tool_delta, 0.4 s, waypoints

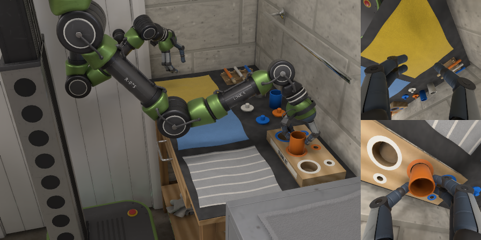R 339 764 1097, 9 99 14, -74 -3 68, 38, tips 0 -27 145, 12 30 147, -12 25 146. L -44 730 1613, 33 94 8, 56 -26 79, 54, tips 0 36 146, 12 -35 146, -12 -35 146. Base. Camera 1649, -2 53 85, 100 5 0

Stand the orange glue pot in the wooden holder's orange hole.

R502500512500500500485t500514497i500484496m500489498 L500500500501500499500t500500499i500500500m500500500 B500500500
